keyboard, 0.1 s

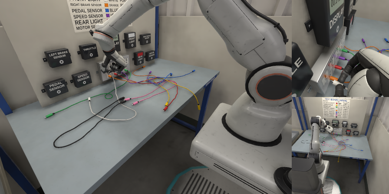R -241 329 848, -47 87 15, 63 21 75, 0, tips 26 52 154, 26 78 156, 9 64 89, -14 62 78, -32 60 71. Base. Camera 422, -1 52 86, 100 2 0

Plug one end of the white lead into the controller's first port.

> a3 w2 thumb 0 1 0
